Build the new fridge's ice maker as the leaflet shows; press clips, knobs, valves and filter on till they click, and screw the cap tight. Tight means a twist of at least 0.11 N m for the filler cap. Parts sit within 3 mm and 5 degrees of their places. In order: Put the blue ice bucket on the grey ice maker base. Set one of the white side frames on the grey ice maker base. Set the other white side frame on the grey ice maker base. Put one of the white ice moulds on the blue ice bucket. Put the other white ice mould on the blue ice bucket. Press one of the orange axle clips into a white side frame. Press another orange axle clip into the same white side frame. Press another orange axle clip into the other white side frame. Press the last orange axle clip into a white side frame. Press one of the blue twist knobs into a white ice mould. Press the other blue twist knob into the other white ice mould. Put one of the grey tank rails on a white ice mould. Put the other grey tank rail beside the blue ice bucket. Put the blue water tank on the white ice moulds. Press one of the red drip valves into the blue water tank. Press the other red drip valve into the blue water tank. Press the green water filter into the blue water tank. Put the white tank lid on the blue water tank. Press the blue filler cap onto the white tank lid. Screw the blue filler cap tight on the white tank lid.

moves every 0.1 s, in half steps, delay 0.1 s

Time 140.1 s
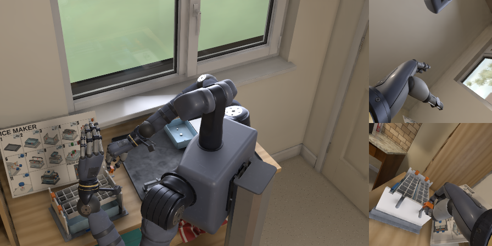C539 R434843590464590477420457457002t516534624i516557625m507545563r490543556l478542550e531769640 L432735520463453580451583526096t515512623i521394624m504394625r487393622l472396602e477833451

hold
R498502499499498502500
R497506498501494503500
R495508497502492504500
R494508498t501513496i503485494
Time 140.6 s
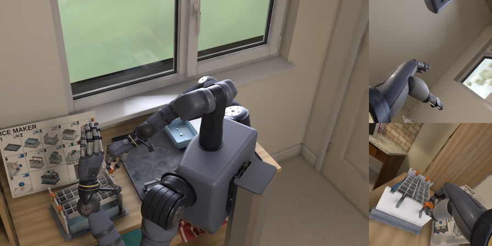C539 R433843590464590476422457455002t516534624i516557625m507545563r490543556l478542550e532771640 L432735520463453580451583526096t515512623i521394624m504394625r487393622l472396602e477833451

R497508498
R495504497
R493500496
R492500495
R490500494
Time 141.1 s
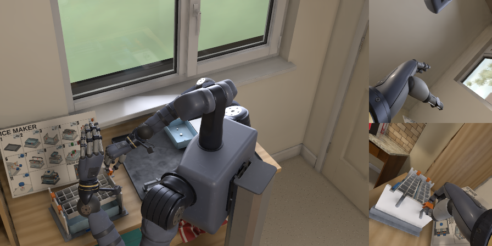C539 R432845589463590476423456454002t516534624i517557625m507545563r490543556l478542550e530772639 L432735520463453580451583526096t515512623i521394624m504394625r487393622l472396602e477833451

R491500492505500492500
R493498493511498483500
R491498492514498478500
R491498492515500476500
R492500495515500476500
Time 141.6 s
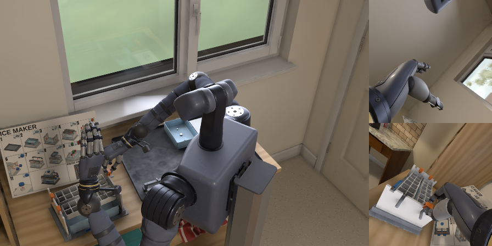C539 R430845588473594482420467450002t516534624i517556625m507545563r490543556l478542550e520762637 L432735520463453580451583526096t515512623i521394624m504394625r487393622l472396602e477833451

R493502496514500478500
R493502496513500480500
R493502496513500480500
R494504494512500481500e450458456
R496506495510500485500
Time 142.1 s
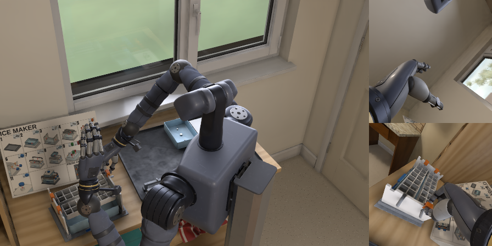C539 R429846587492600494415490448002t516534624i517556625m507545563r490543556l478542550e502743626 L432735520463453580451583526096t515512623i521394624m504394625r487393622l472396602e477833451

R500508500508500488500
R505508503
R510508504
R508510503
R503512502
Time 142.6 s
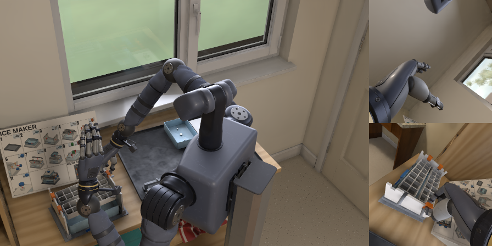C539 R430847587500600499415499448002t515534624i517556625m507545563r490543556l478542550e498739622 L432735519463453580451583526096t515512623i521394624m504394625r487393622l472396602e477833451

R500512500
R500510500
hold
hold
hold
R503504499t502514496i501487495
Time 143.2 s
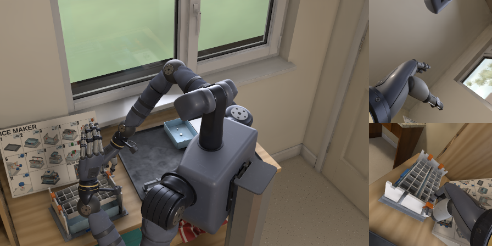C539 R430848588499600499415499448002t515534624i517556625m507545563r490543556l478542550e498741622 L432735519463453580451583526096t515512623i521394624m504394625r487393622l472396602e477833451

R500500500t502510497i501490496
R500500500t501504499i501497499
Rt500499500i501501500
Rt500498500i500502500
Rt500497500i500503500
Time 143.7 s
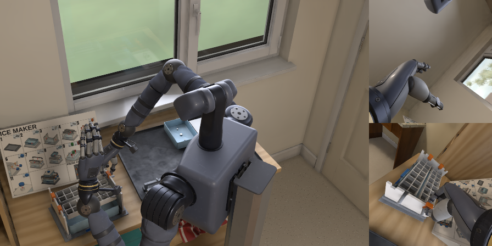C539 R430848588500600499415499448004t515532624i517558625m507545563r490543556l478542550e498740622 L432735519463453580451583526096t515512623i521394624m504394625r487393622l472396602e477833451

Rt500496500i500504500
Rt500493500i499508500m500499505r500498504l500498503
Rt500496500i499507500m500499506r500499503l500499503
Ri498505500m499500507r500498507l501498506
Rm499500506r500500504l501499503
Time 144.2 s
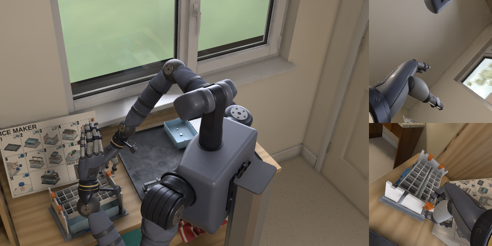C539 R430848588500600499415499448014t515526624i516567625m507544568r490542559l478540553e498741622 L432735519463453580451583526096t515512623i521394624m504394625r487393622l472396602e477833451

R500496500t500499500i499501500m500500502r500500504l500500502
R500484500m500500502r500500502l500500502
R500468500m500500502r500500502
R500464500
R500466500m500500502r500499501l500500502e511478502
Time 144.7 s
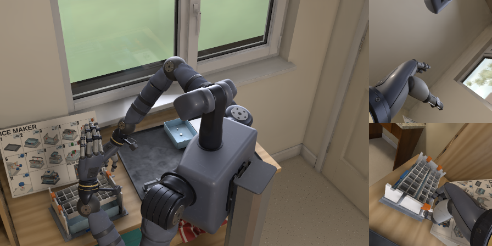C539 R430844588499600499415499448016t515525624i515568625m506544573r490541564l478539558e498737622 L432735520463453580451583526096t515512623i521394624m504394625r487393622l472396602e477833451

R501480498r500499501e508488503
Rr500499501
Rl501500501
hold
hold
R504492500498502511500
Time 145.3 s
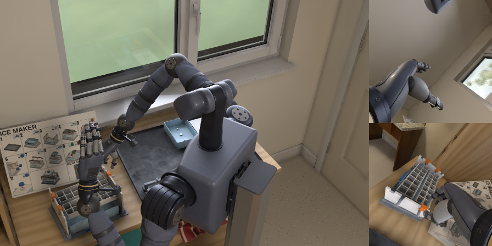C539 R430840588500600499415499448016t515525624i515568625m506543574r490540566l479539560e499734622 L432735520463453580451583526096t515512623i521394624m504394625r487393622l472396602e477833451

R511484505496504521500
R533482516494508527500
R552484526493512526500
R573486535492522516500
R586490540492530505500
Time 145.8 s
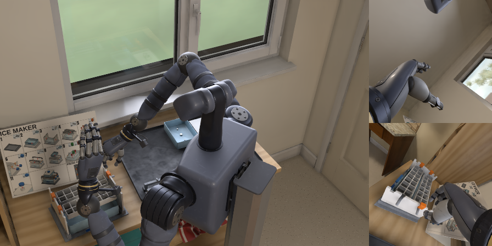C539 R436837591482598496413482453016t515525624i515568625m506543574r490540566l479539560e514739633 L432735519463453580451583526096t515512623i521394624m504394625r487393622l472396602e477833451

R593496545493532500500e602502534
R596500547494530498500e623522533
R599502549494526498500e636532525
R601502550494526498500e644536511
R599502549495526497500e656542497
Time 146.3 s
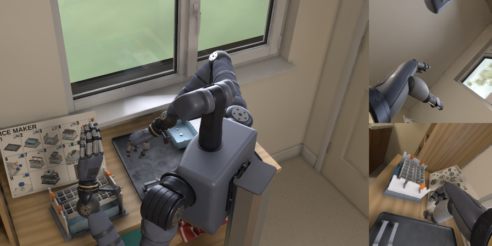C539 R461835603478598495405478480016t515525624i515568625m506543574r490540566l479539560e546742643 L432735519463453580451583526096t515512623i521394624m504394625r487393622l472396602e477833451

R598502548495526497500e659550478
R596500547494526498500e660550457
R596500547494528498500
R597502545494526498500e643546425
R599502546494526498500e622526416
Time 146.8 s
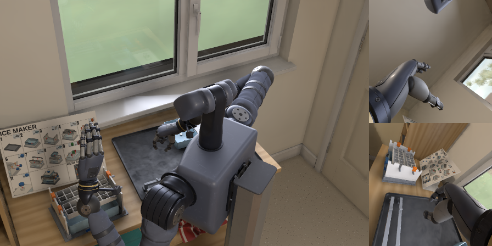C539 R490836618478597495403479510016t515525624i515568625m506543574r490540566l479539560e598758630 L432735520463453580451583526096t515512623i521394624m504394625r487393622l472396602e477833451

R601502550495526497500e599500419
R596500550495526497500e578482426
R596502550495528497500e561464437
R598502548495528497500e545448444
R598502548494526498500 Le498500499
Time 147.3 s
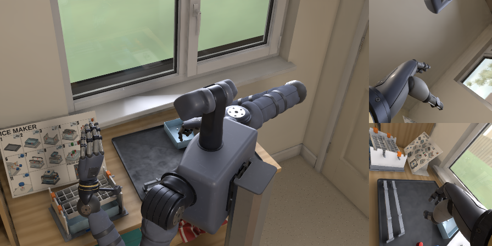C539 R515836630479598495407481533016t515525624i515568625m506543574r490540566l479539560e616755614 L432735519463453580451583526096t515512623i521394624m504394625r487393622l472396602e477833451

R596500550496526500500
R596500550495526497500
R598500548495528497500
R598504548494528498500
R598508548494528498500
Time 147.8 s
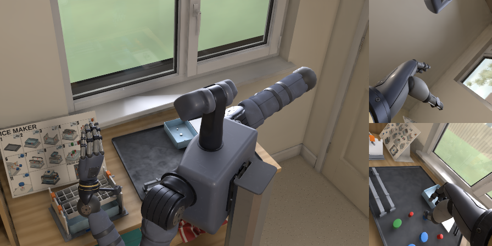C539 R541836644479598496419485556016t515525624i515568625m506543574r490540566l479539560e618734607 L432735519463453580451583526096t515512623i521394624m504394625r487393622l472396602e477833451

R596522547492530497500
R586532543494532498500
R560536529496526495500
R533532516499518490500
R518530509502514489500e527540479
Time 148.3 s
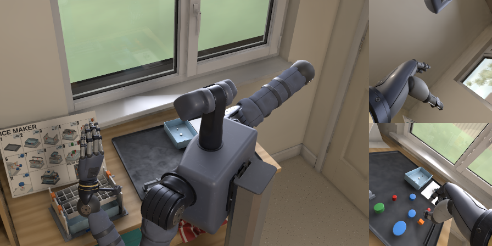C539 R564842655480598496437490577016t515525624i515568625m506543574r490540566l479539560e616730608 L432735520463453580451583526096t515512623i521394624m504394625r487393622l472396602e477833451

R516530505501512491500e513530494
R513534506499512490500e487510525
R508546505500514488500
R506556506500516486500
R507558504501518484500
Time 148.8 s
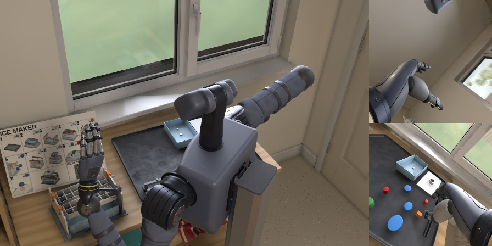C539 R568852657488599498446495584016t515525624i515568625m506543574r490540566l479539560e615736612 L433735519463453580451583526096t515512623i521394624m504394625r487393622l472396602e477833451

R503556502501516487500
R501554498500514488500
R501536498501510491500
hold
hold
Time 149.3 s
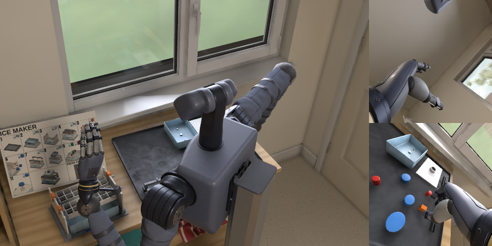C539 R570866658500600499457500591016t515525624i515568625m506543574r490540566l479539560e603743625 L432735520463453580451583526096t515512623i521394624m504394625r487393622l472396602e477833451

R498498499
hold
hold
R500512500500502500500
R502526501
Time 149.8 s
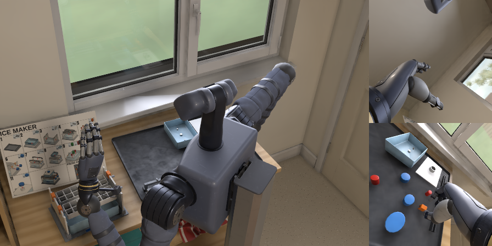C539 R570866658500600500458500591016t515525624i515568625m506543574r490540566l479539560e603743625 L432735519463453580451583526096t515512623i521394624m504394625r487393622l472396602e477833451

R500532500502502501500
R500530500
R500528500
R501526498
hold
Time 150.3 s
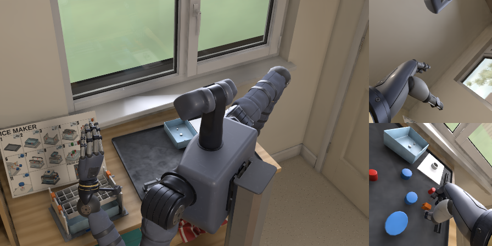C539 R570874658499600500459499591016t515525624i515568625m506543574r490540566l479539560e600749629 L432735520463453580451583526096t515512623i521394624m504394625r487393622l472396602e477833451

R500504500
hold
Rt500503500i500496500
Rt500504500i500495500
Rt500504500i500495500
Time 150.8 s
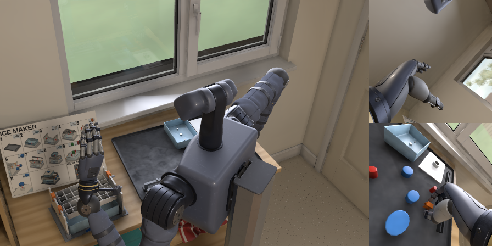C539 R570876658500600501459499591014t515526624i515567625m506543574r490540566l479539560e599751630 L432735520463453580451583526096t515512623i521394624m504394625r487393622l472396602e477833451

Rt500504500i500495500
Rt500503500i501495500
Rt500503500i501495500
Rt500503500i501495500
Rt500504500i500495500
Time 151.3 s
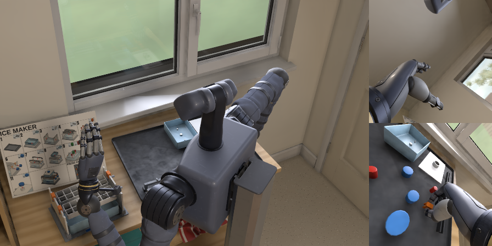C539 R570876658500600501459499591004t515532624i516559626m506544574r490540566l479539560e599751630 L432735520463453580451583526096t515512623i521394624m504394625r487393622l472396602e477833451

Rt499500500i500499500
Rt500505498i501494497m500500499r500500499l500500499
Rt501511496i502488495m500500497r500500497l500500497
Rt502515495i502486494
Ri502487495m500500497r500500497l501500497
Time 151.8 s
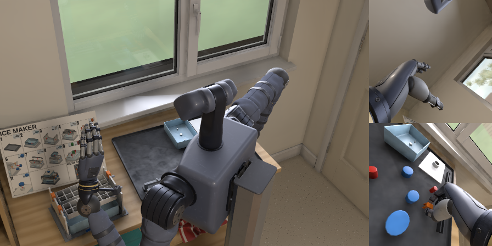C539 R570876658500600501459499591002t515533624i516556625m506544572r490540564l479539558e599751630 L432735520463453580451583526096t515512623i521394624m504394625r487393622l472396602e477833451

Rm500500497r500500497l501501498
Rm500500497l501501498
Rm500500497r500500497l500500498
Re492498505 Le500502500
Rm500500497r500501497l500500498
